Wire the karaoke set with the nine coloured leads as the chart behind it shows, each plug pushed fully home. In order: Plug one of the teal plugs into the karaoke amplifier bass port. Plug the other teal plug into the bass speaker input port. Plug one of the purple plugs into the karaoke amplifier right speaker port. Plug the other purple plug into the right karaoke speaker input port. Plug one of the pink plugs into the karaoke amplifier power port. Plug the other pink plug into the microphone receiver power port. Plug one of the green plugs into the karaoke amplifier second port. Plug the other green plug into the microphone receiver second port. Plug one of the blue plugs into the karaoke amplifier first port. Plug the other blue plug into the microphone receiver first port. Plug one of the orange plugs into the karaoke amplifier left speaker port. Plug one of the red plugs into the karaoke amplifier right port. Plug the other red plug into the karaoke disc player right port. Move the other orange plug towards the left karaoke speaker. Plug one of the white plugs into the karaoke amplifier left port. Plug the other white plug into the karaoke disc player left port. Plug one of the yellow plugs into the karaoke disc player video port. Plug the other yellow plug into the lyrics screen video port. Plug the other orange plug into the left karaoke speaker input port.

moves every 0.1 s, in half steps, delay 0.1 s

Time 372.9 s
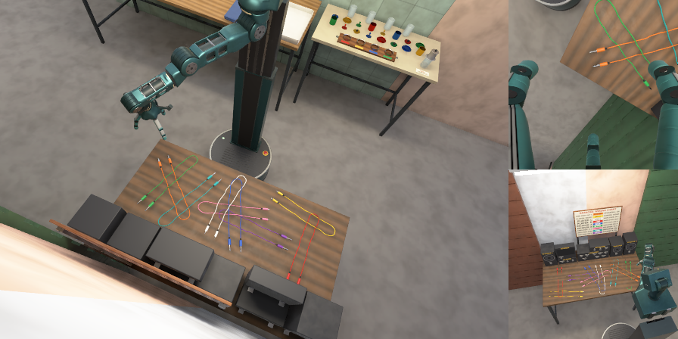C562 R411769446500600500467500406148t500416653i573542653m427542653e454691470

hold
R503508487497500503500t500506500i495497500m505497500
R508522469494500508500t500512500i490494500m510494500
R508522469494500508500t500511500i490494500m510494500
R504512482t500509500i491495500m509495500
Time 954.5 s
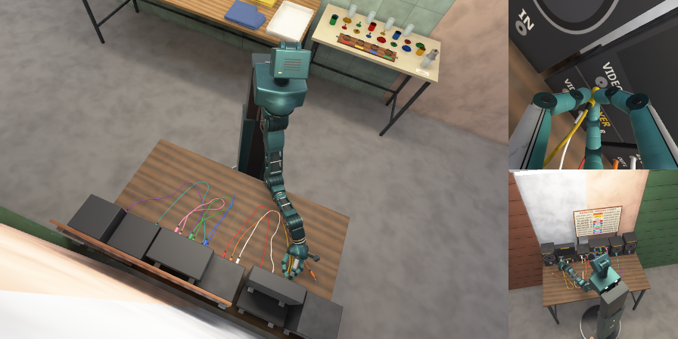C562 R575812284469537413412454512006t500488651i508505650m489506651e561804397

R500498492
R498500494500502500500
R496500494
R494500492
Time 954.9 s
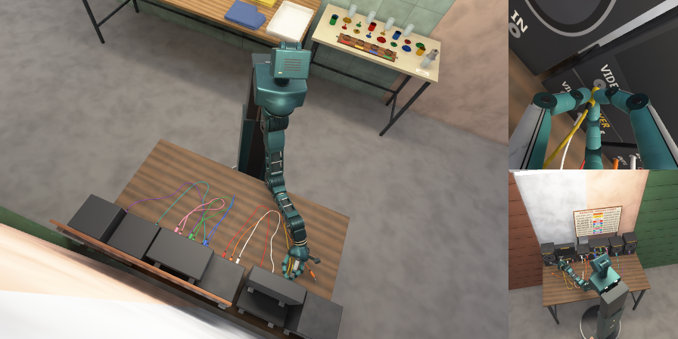C562 R575812282466537413412454514006t500488651i508505650m489506651e561803396

R496500492
R496500492
Rt500515492i483490488m521488486
Rt500517490i480488485m523487483
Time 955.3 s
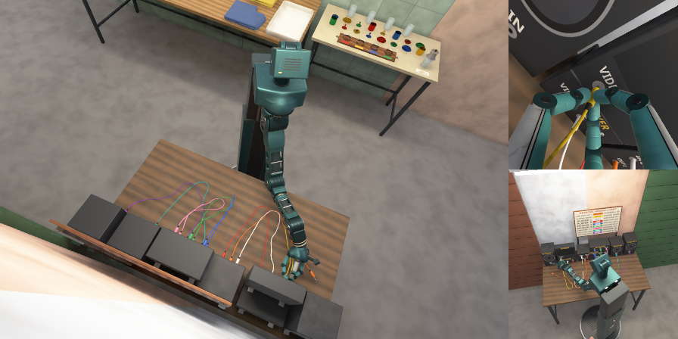C562 R575812281466537413412454514006t500488651i508505649m489506651e561802394

Rt500519489i478487483m526486481
hold
hold
R498502492
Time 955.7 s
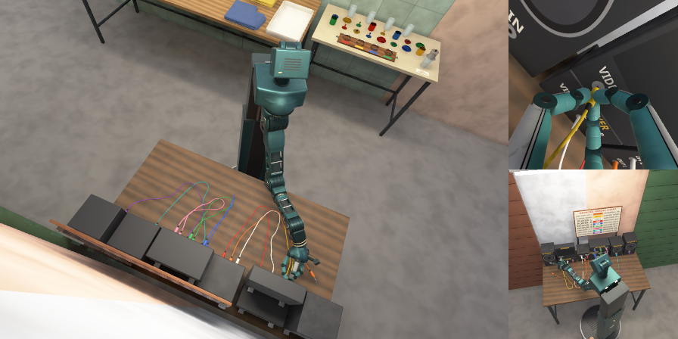C562 R575812281466537413412454514006t500488651i508504649m489506651e561802394

R497502490
R495500488
R495500488
R493502488
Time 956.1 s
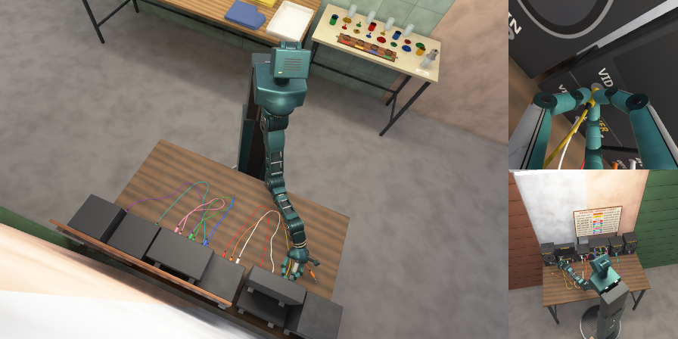C562 R574812280466537413412454514006t500488651i508504649m490506651e561802393

R493502486
R491504483
R491504479
R491504477
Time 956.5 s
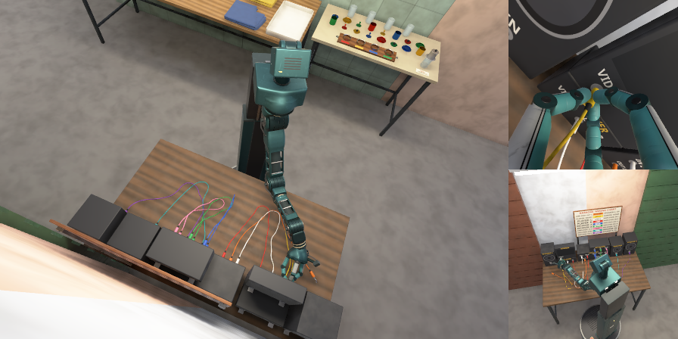C562 R574812280467537413412454514006t500488651i507504649m489506651e561801393

R491502477
hold
R493500484
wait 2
R496502494t500510495i489494493m514492492
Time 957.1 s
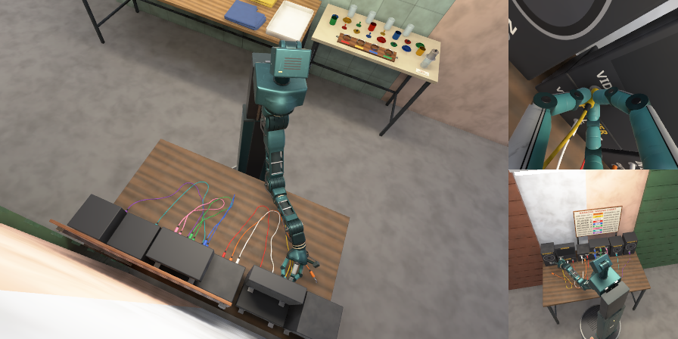C562 R574812279466537413412454514006t500488651i507504649m489506651e561801392

R500502502t500501500i500500501m501500500
R500500502t500499500i501500500m499500500
R500498502t500499500i501501500m499501500
R502490506t500498499i502501499m499501499
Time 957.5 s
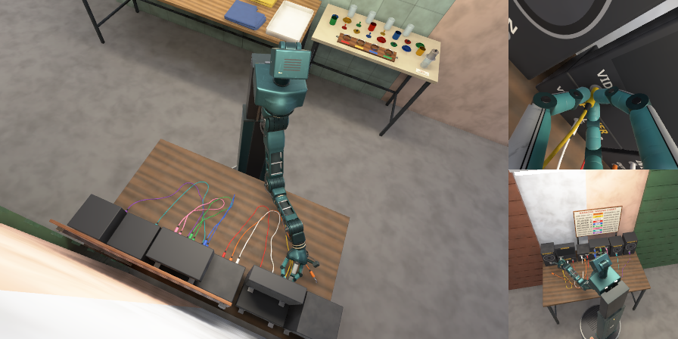C562 R574812279466537413412454514009t500486652i508505650m488507652e561801393

R507480514t500498499m499501499
R513466529t500497499i503502500m498501499
R520456541t500499500i501501500m499501500
R535460554504494498500t500499501i503502502m498501501
